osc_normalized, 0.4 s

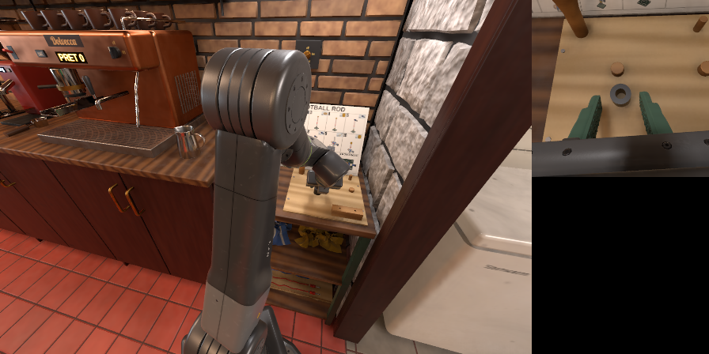R 424 -410 54, 57 -30 -76, -46 -89 0, 45. Base. Camera -87 -28 530, 77 -25 -58, -31 -95 0

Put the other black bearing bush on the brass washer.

[0.091, -0.048, -0.172, 0.000, 0.000, 0.000, 0.17, 0.000, 0.000, 0.000]
